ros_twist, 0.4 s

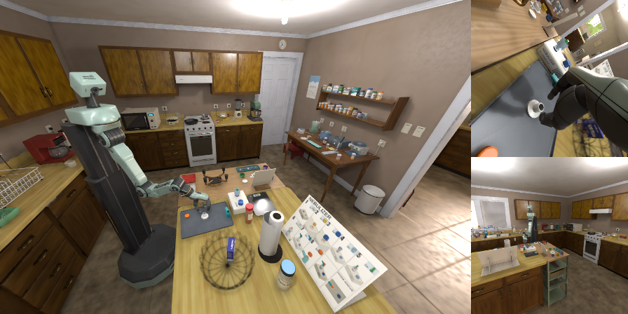R 681 28 980, 22 -22 -95, 76 64 3, 22, tips 19 27 148, 20 85 150, 8 52 89, -14 49 79. Base. Camera 1127 -620 1822, -28 83 -49, 94 33 1

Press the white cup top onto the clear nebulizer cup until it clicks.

twist: {linear: {x: 0.000, y: -0.001, z: -0.065}, angular: {x: 0.00, y: 0.00, z: 0.00}}
gripper: {position: 0.017}
thumb: {thumb_x: 0.000, thumb_y: 0.008, thumb_z: 0.000}
index: {index_x: 0.003, index_y: -0.009, index_z: 0.000}
middle: {middle_x: 0.000, middle_y: 0.000, middle_z: 0.000}
ring: {ring_x: 0.000, ring_y: 0.000, ring_z: 0.000}
cmd_vel: {linear: {x: 0.000, y: 0.000}, angular: {z: 0.000}}
